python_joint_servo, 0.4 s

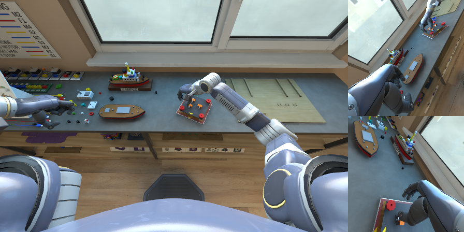R joints 33 56 -75 82 52 -61 2, 563 -62 79, 1 0 -100, 76 65 1, 37, tips 15 20 124, 24 73 125, 6 73 125, -10 40 64, -22 39 59. L joints 102 64 -59 106 92 -94 -31, 344 421 232, 0 -1 -100, -88 48 0, 21, tips 17 -22 107, 17 -72 108, 6 -43 74, -10 -40 66, -21 -39 60. Torso joints 565. Base. Head 0 57. Camera 102 1 633, 54 0 -84, 0 -100 0
right.servo_j([0.572, 0.971, -1.306, 1.439, 0.908, -1.057, 0.038])
right.gripper.move(0.037)
right.move_thumb(0.015, 0.020, 0.124)
right.move_index(0.024, 0.073, 0.125)
right.move_middle(0.006, 0.073, 0.125)
right.move_ring(-0.010, 0.040, 0.064)
right.move_little(-0.022, 0.039, 0.059)
left.servo_j([1.785, 1.112, -1.029, 1.854, 1.597, -1.637, -0.542])
left.gripper.move(0.021)
left.move_thumb(0.017, -0.022, 0.107)
left.move_index(0.017, -0.072, 0.108)
left.move_middle(0.006, -0.043, 0.074)
left.move_ring(-0.010, -0.040, 0.066)
left.move_little(-0.021, -0.039, 0.060)
torso.move(0.565)
base.move(0.000, 0.000, 0.000)
head.move(0.000, 1.000)

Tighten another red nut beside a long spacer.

right.servo_j([0.588, 0.943, -1.333, 1.437, 1.050, -1.046, -0.223])
right.gripper.move(0.038)
right.move_thumb(0.015, 0.021, 0.125)
right.move_ring(-0.010, 0.040, 0.065)
right.move_little(-0.022, 0.039, 0.060)
left.servo_j([1.784, 1.112, -1.030, 1.854, 1.596, -1.637, -0.542])
left.move_middle(0.006, -0.043, 0.075)
left.move_ring(-0.010, -0.041, 0.067)
left.move_little(-0.021, -0.038, 0.059)
